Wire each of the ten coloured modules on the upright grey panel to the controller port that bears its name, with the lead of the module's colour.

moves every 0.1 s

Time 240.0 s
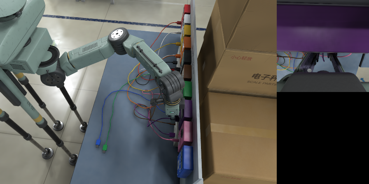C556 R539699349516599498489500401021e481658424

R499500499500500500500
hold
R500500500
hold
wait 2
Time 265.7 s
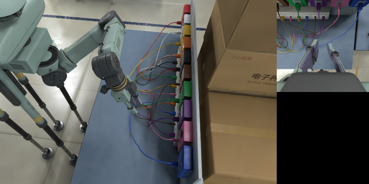C556 R497675349534594496487500401028e471646438

done
